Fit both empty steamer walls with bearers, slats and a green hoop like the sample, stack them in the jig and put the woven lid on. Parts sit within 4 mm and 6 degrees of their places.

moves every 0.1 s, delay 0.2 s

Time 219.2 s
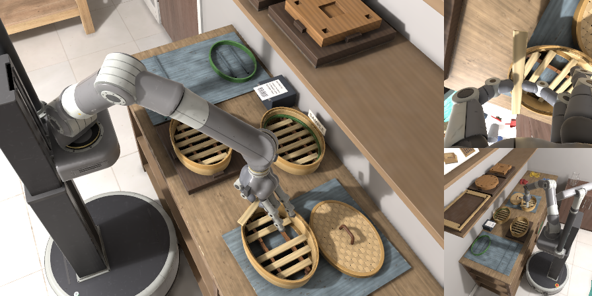C552 R526802428503600498579497439014t500480657i530608669m500517660r470608670e441680439

R522513466499519499500
R515512479499512499500
R508509490499506499500
R503504497
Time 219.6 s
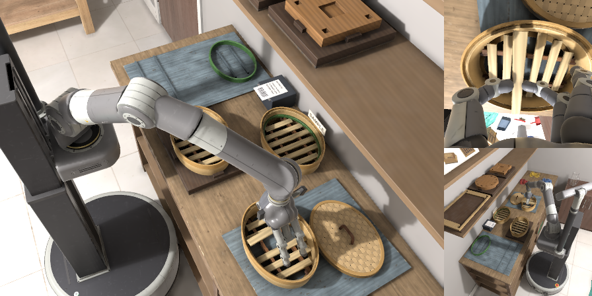C552 R539808407501600498549498413014t500480657i530608669m500517660r470608670e453694434

hold
hold
hold
hold
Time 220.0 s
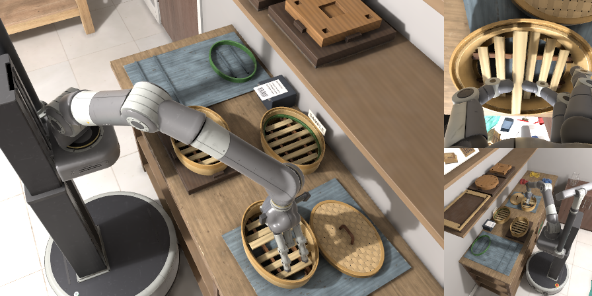C552 R541810405501600498546498411014t500480657i530608669m500517660r470608670e455698433

R500500500500501500500
Rt500501500
R500500500500500500500
hold
hold
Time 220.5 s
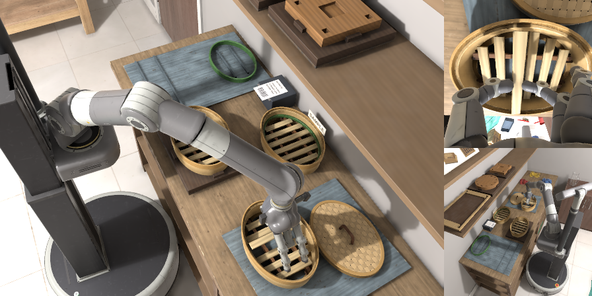C552 R541810405501600498545497411014t500480658i530608669m500517660r470608670e455697433

R500507501
R500519502e503509495
R500525503
R500523502
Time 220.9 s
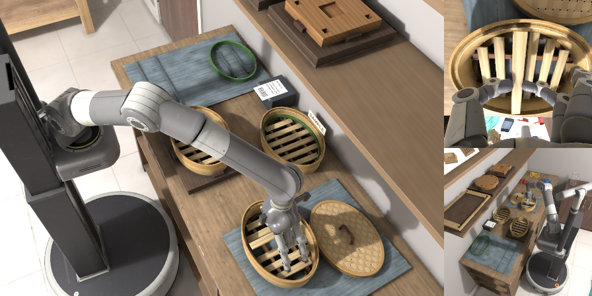C552 R541810405501600498546497411014t500479658i530608669m500517660r470608670e455698433

R500515502500499500500
R499508501
Rm500498499
Rt500499500m500501500
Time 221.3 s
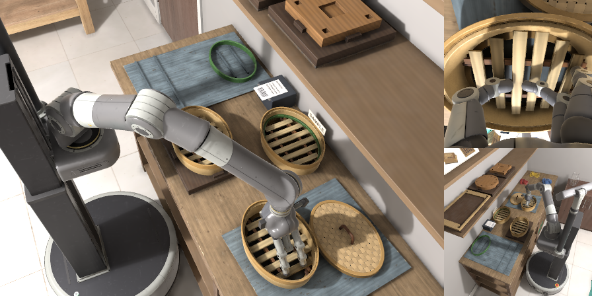C552 R541820406501600497546497411014t500479658i530608669m500517660r470609669e457702432

R500504500t500498500m500502500
Rt500497500m500503500
Rt500497500m500504500
hold
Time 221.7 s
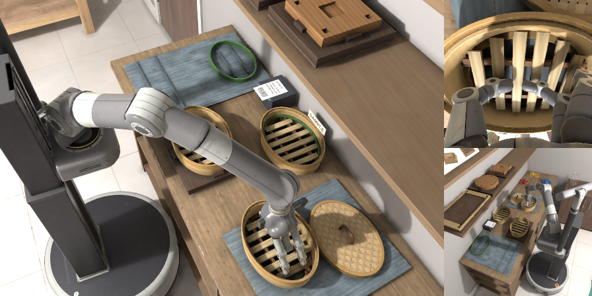C552 R541820406502600496546495411016t500479658i530610668m500518660r470610668e457702432

Rt500498500
Ri500497502r500497502
Rt500498500
Rt500499500
Ri500497502r500497502
Rr500496502
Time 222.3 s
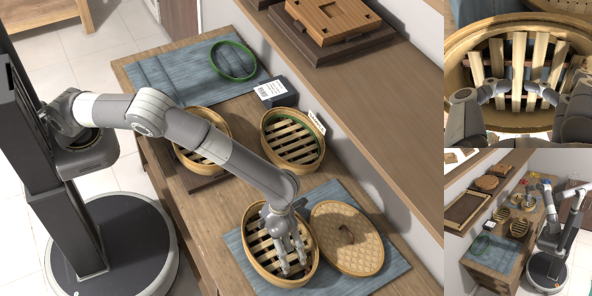C552 R541820406502600496546495411023t500476658i530609668m500521660r470610668e457702432

Ri500496502
R499493501
R499477501i500496502r500496503
R499464500i500501500r500501500
R499459500i500510494r500510493
R500470500t500501500i500513491r500514490
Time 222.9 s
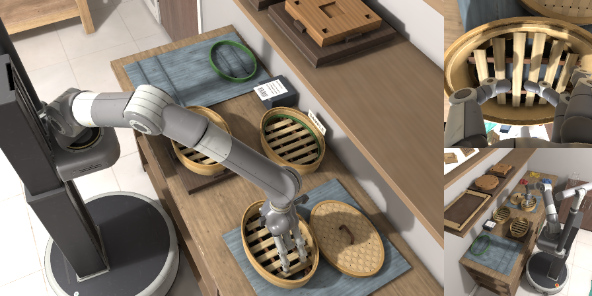C552 R541814406502600497546496411023t500475658i530605670m500522660r470606671e456700433

R500487500i500513490r500513490
Ri500509493r500509493
R500501500i500506495r500505496
hold
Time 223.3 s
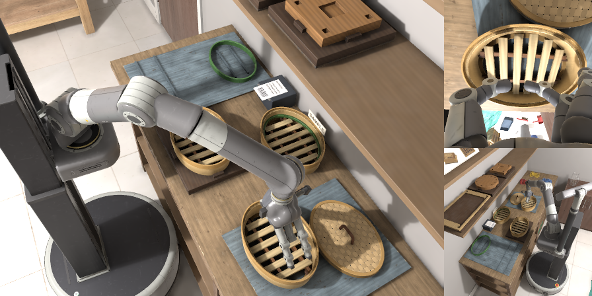C552 R541803407501600498546497411023t500476657i530620661m500522660r470620661e453694435

Rt500494504m500506504
Rt500471514i500499501m500529514r500499501
Rt500436512i500497502m500557516r500498501
Rt500420497i500497501m500575500r500500499
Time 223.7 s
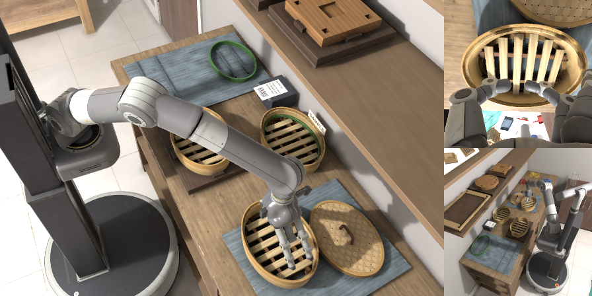C552 R541804407501600498546497411030t500473660i530624658m500526663r470624658e453695435

Rt500435487i500498500m500559490r500496501
Ri500498500m500539484
Rm500520489
Rt500493495
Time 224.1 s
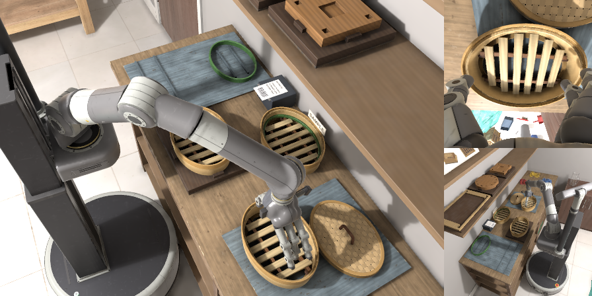C552 R541804407501600498546498411152t500393664i530620659m500604668r470620659e453695435

Rt500495497
Rt500498500i500499501m500499500r500499501
R499497508500497500500t500509508i500490506m500490506r500490506
R497493521500491500500t500512511i500487509m500487509r500487509e494490504
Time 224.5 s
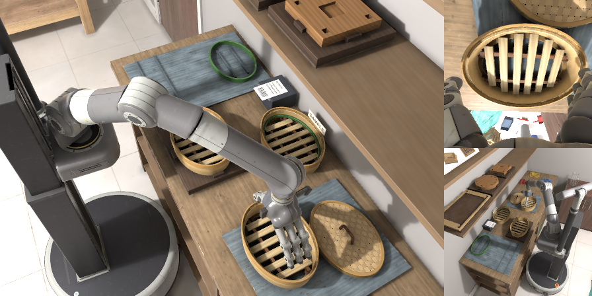C552 R541804407501600498546498411152t500382657i530618661m500618660r470618660e453695435

R495491539500484500500t500507506i500489508m500489508r500489508e492483510
R493491554500477500500t500506504i500494504m500496502r500494504e491479516
R492493564500473501500m500497502r500497502e491479519
R491494567500472501500e493482519
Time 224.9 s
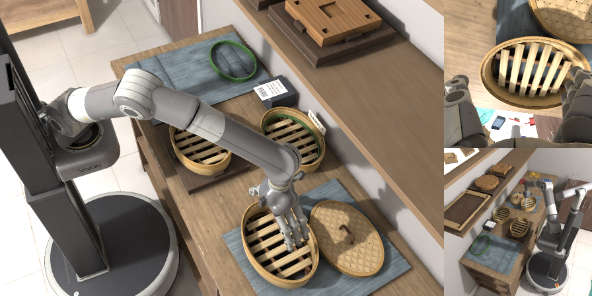C552 R539801419502600498562497421152t500391666i530606669m500606669r470606669e451690437

R491495566500472501500e494485518
R491497567500472500500e496488518
R492498567500473500500e498491517
R492497567500472501500
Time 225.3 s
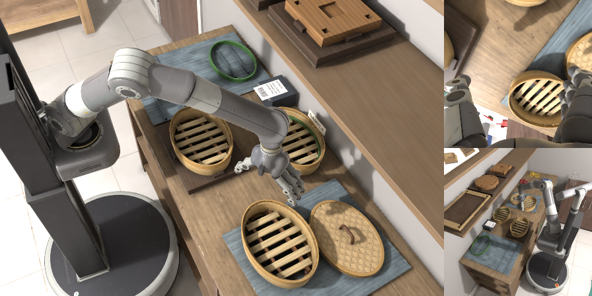C552 R535798448502600498589497455152t500394667i530604670m500604670r470604670e447682445

R491498566501472501500
R491499566501472501500
R491499567500472501500
R491499567500472501500e509503518
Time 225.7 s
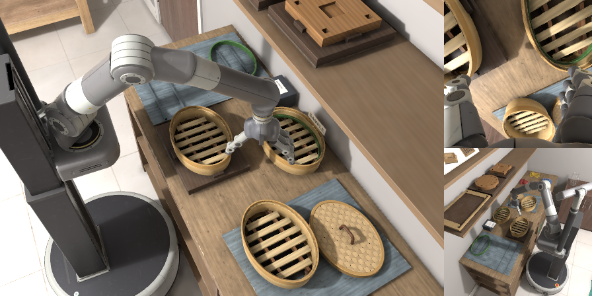C552 R531798478502600499600498497152t500394667i530604670m500604670r470604670e447678453

R492499567500473500500e510505517
R492500566501473500500
R491501567501472500500
R491501567500472500500
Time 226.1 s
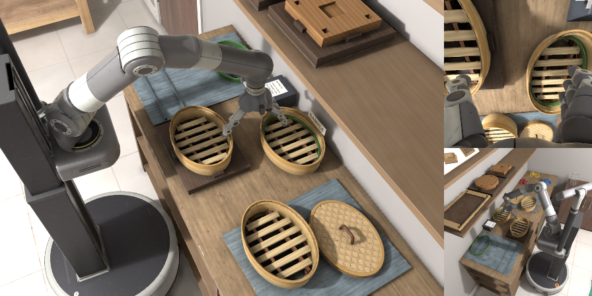C552 R527797507502600500592498539152t500394667i530604670m500604670r470604670e450679462

R491501567500472500500
R492501567500472500500e516516528
R492502566500472500500e516519530
R492502566500473500500e515520534
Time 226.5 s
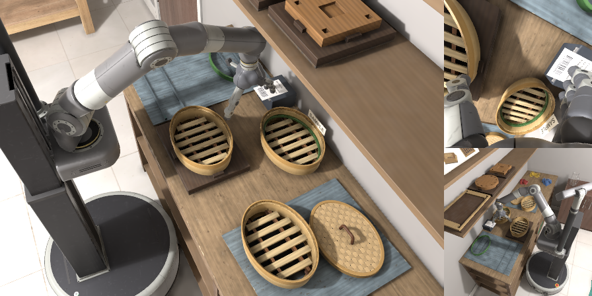C552 R522798537501600501567499575152t500394667i530604670m500604670r470604670e456684474

R491503567500472500500
R491504567500472500500
R492505566501472499500
R492505566501473499500
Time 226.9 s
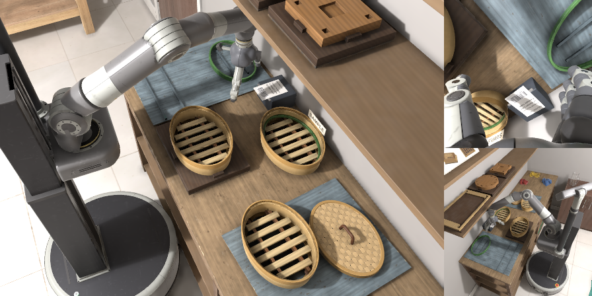C552 R518799566500600500529500596152t500394667i530604670m500604670r470604670e463693490

R491507566500473499500
R492509566500473499500e499537551
R492512560500475500500
R494514551500478499500
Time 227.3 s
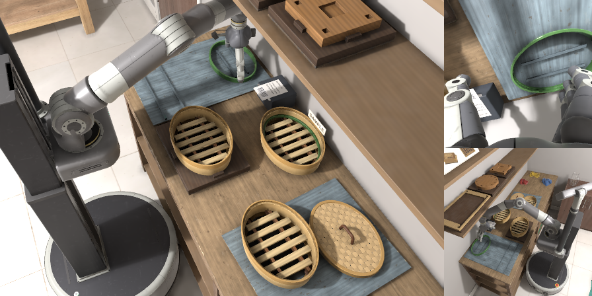C552 R514802596500600500486500599152t500394667i530604670m500604670r470604670e465705511

R495514538501484499500
R497514523501490499500
R500511510501495499500
hold
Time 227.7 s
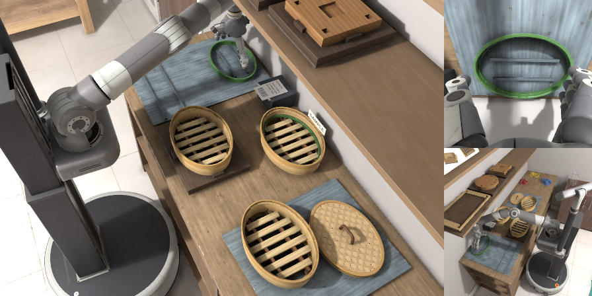C552 R511808616499600500458500591152t500394667i530604670m500604670r470604670e461722532

R501500500
hold
hold
R500500500
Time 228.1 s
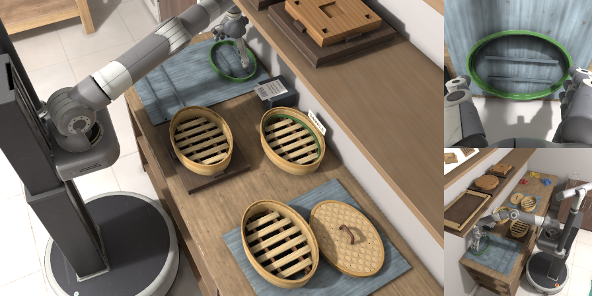C552 R511810618500600500455500589152t500394667i530604670m500604670r470604670e460725534

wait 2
R499513500
R499525501500501500500
R499528501
R500522500
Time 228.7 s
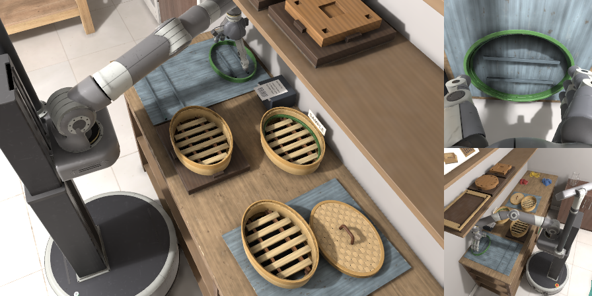C552 R511814618500600500455500590152t500394667i530604670m500604670r470604670e460726534

R499512499
R500503500t500496496i500505496m500505496r500504496
Rt500493494i500507494m500507494r500507494
Rt500494495i500506495m500506495
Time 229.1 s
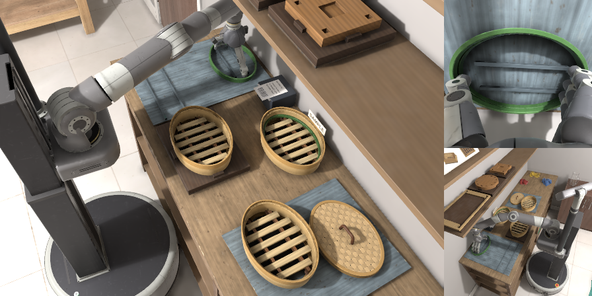C552 R511822618500600500456500590152t500394667i530604670m500604670r470604670e461730535

hold
Rt500497498
Rt500496498i500503498r500503498
Rt500495498i500504498r500504498
Rt500495497
Rt500494496i500505497r500505497
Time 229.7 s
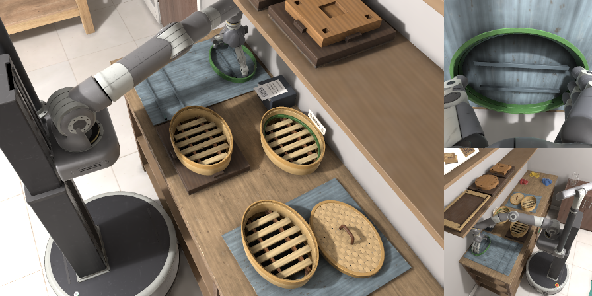C552 R511822618500600500456500590152t500390663i530608665m500611664r470608666e461730535

Ri500506497r500506496
Rt500493495
Rt500492494i500506496r500507496
Ri500507496
R500498500t500491493i500507495r500507495
R500495500t500490493i500508495r500508495
R500492499
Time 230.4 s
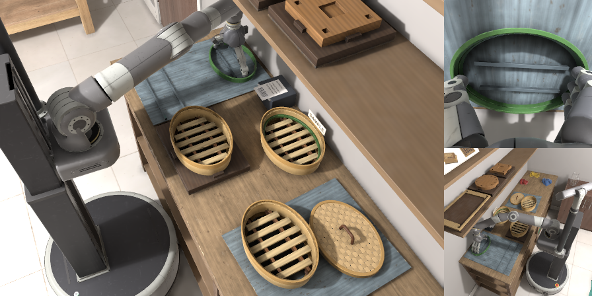C552 R511821618500600500456500590152t500390664i530609666m500611664r470609666e461730535

R499483494t500489492i500509494r500509494
R497474487
R493473475t500488491i500510493r500510493e509467469
R490478463
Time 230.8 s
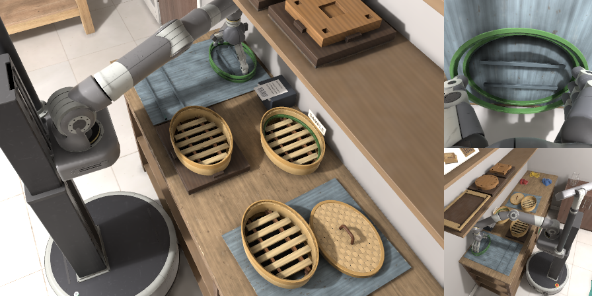C552 R510816616500600500456500590152t500390664i530608666m500611664r470608666e461727534

R489481456t500487490i500510493r500510493
R486481449500500501500t500486490i500511493r500511493
R484483444t500486489i500511492
R483486438501500502500t500485489r500512492
